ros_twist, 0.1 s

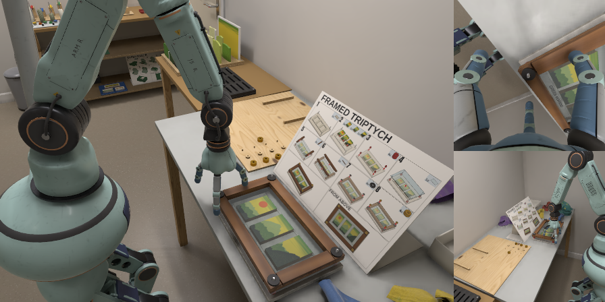R 313 -120 876, 0 0 -100, 49 -87 0, 140, tips 0 -80 147, 67 38 148, -66 39 148. Base. Camera 63 -712 1478, 34 73 -59, 91 -42 -1

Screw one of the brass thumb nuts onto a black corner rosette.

twist: {linear: {x: 0.000, y: 0.000, z: 0.000}, angular: {x: 0.00, y: 0.00, z: 0.00}}
gripper: {position: 0.142}
thumb: {thumb_x: 0.000, thumb_y: 0.000, thumb_z: 0.000}
index: {index_x: 0.000, index_y: 0.000, index_z: 0.000}
middle: {middle_x: 0.000, middle_y: 0.000, middle_z: 0.000}
cmd_vel: {linear: {x: 0.000, y: 0.000}, angular: {z: 0.00}}
